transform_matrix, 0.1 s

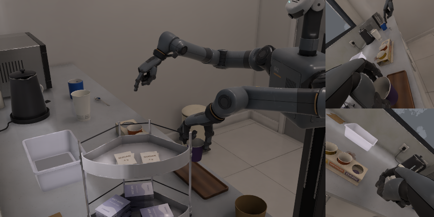R 610 -311 162, 1 0 -100, 99 17 2, 0, tips 36 77 94, 30 110 120, 6 40 64, -13 38 59. L 522 176 128, 8 -7 -99, -70 70 -10, 54, tips 16 -11 124, 27 -82 124, 6 -81 125, -13 -41 64. Base. Camera 797 1165 688, -15 -91 -39, -98 18 -2
right matrix: -0.169 0.985 0.015 0.610 0.986 0.169 0.003 -0.311 0.000 0.015 -1.000 0.162; gripper: 0.000; thumb: 0.036 0.077 0.094; index: 0.030 0.110 0.120; middle: 0.006 0.040 0.064; ring: -0.013 0.038 0.059
left matrix: -0.708 -0.702 0.075 0.522 -0.706 0.705 -0.073 0.176 -0.001 -0.105 -0.994 0.128; gripper: 0.054; thumb: 0.016 -0.011 0.124; index: 0.027 -0.082 0.124; middle: 0.006 -0.081 0.125; ring: -0.013 -0.041 0.064
base: 0.000 0.000 0.000

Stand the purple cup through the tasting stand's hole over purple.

right matrix: -0.169 0.985 0.015 0.610 0.986 0.169 0.003 -0.312 0.001 0.015 -1.000 0.162; thumb: 0.036 0.078 0.094; index: 0.029 0.110 0.120; middle: 0.006 0.041 0.064; ring: -0.013 0.038 0.060
left matrix: -0.696 -0.714 0.076 0.534 -0.718 0.692 -0.072 0.154 -0.001 -0.105 -0.994 0.152; gripper: 0.053; thumb: 0.016 -0.012 0.124; middle: 0.006 -0.079 0.124; ring: -0.013 -0.040 0.065
